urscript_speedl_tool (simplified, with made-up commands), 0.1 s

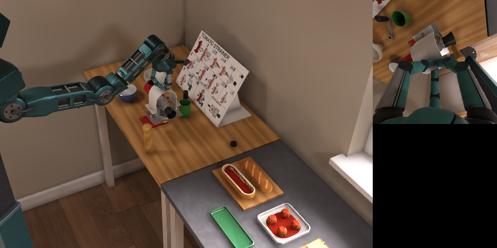R -91 1196 1723, -4 100 3, -52 1 -85, 7, tips 0 -11 150, 9 5 150, -11 7 151. Base. Camera 2335, 0 63 78, 100 0 0

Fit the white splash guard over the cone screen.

speedl(in_tool([0.001, 0.001, 0.050, 0.00, 0.00, 0.00]), a=5)
rq_move(220)
set_thumb([0.000, -0.011, 0.015])
set_index([0.016, 0.005, 0.020])
set_middle([-0.015, 0.005, 0.025])
set_base([0.000, 0.000, 0.00])
